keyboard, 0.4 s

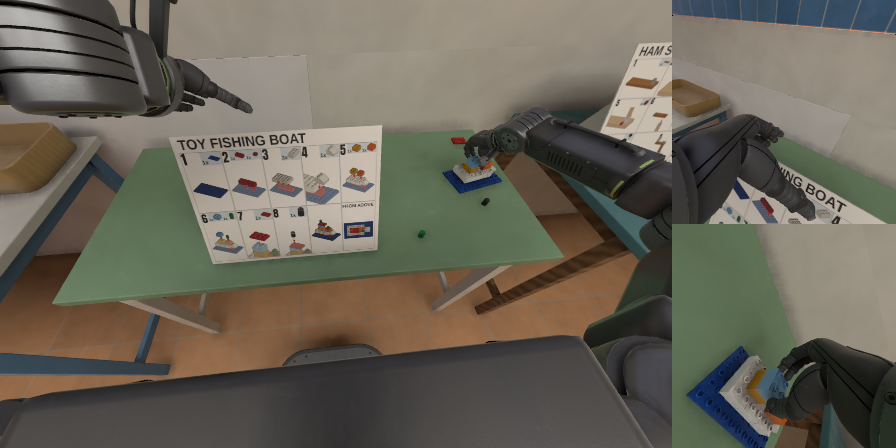R 415 449 534, 37 92 13, -33 0 94, 31, tips 12 17 104, 20 61 105, 5 61 105, -9 36 47, -18 35 43. L -166 171 340, 46 67 58, 79 -1 -61, 81, tips 13 10 103, 18 -89 104, 3 -89 105, -11 -90 102, -24 -88 86. Base. Camera 534, 0 83 56, 100 0 0

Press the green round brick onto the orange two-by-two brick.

R> a1 r41 w1 z15 thumb 1 -8 0 index 0 8 0 middle 0 8 0 ring 0 -2 6 little 0 -2 4
